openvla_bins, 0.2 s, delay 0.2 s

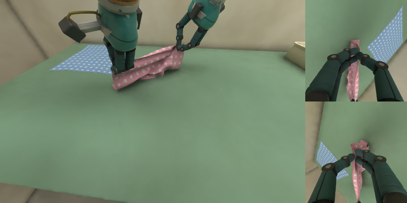R 104 -205 398, -29 34 89, 54 83 -14, 0, tips 0 -11 145, 12 5 146, -12 4 147. L -93 -95 289, -29 34 89, -53 -84 14, 0, tips 0 8 146, 12 -2 146, -12 -3 147. Base. Head 7 46. Camera 243, 0 -70 -72

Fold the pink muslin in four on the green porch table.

133 137 129 129 128 128 1 128 128 128 128 128 128 128 128 128 132 137 129 129 128 128 0 128 128 128 128 128 128 128 128 128 128 128 128 128 128
